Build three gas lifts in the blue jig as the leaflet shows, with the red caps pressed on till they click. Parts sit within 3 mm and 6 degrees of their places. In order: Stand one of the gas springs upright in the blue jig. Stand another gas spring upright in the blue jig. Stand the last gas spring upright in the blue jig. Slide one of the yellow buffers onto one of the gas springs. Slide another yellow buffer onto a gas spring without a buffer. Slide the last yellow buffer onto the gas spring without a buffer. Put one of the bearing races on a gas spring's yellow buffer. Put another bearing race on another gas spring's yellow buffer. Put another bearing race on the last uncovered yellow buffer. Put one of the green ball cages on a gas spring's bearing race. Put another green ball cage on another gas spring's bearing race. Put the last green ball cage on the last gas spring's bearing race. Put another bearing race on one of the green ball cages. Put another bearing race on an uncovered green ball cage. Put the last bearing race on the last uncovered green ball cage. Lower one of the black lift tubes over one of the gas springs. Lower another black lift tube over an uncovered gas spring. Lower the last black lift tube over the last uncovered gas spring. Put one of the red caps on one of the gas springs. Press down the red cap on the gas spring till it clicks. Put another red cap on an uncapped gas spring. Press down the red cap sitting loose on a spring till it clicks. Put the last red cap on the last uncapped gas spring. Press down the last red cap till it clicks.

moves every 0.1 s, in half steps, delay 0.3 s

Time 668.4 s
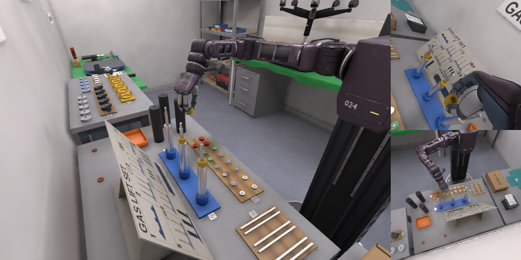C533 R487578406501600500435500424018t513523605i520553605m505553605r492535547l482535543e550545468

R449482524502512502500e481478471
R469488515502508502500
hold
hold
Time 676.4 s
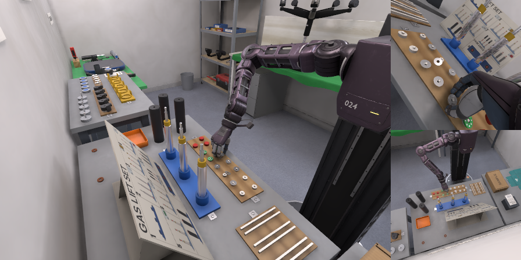C533 R524640414500600500428500431022t513522605i520555606m505557606r492534555l482533550e562556480

Rt500504499i499496499m500499499
Rt501510497i499495498m500498498r500500499l500500499
Rr500500497l500500498
R500492498t501508498
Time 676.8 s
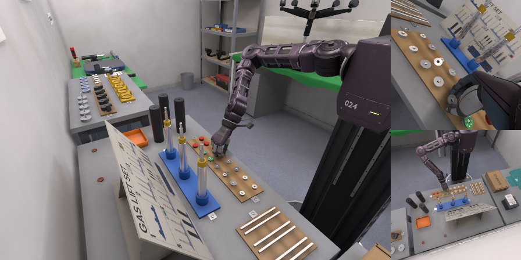C533 R524640414500600500428500431019t512522605i520553606m505553606r492534555l482533550e562556480

R502476498l501500498
R496454500r500500498l501500498
R486432500
R470416499r500501498
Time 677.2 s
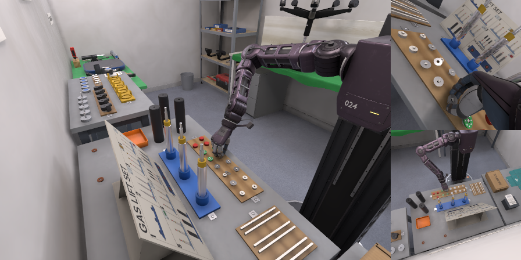C533 R523638414500600500428500431017t512524604i520553606m505553605r492534553l482533548e563555480

R452406498l500501499
R438404498500502500500t501508499
R430406498r499501499l500501499
R428408498
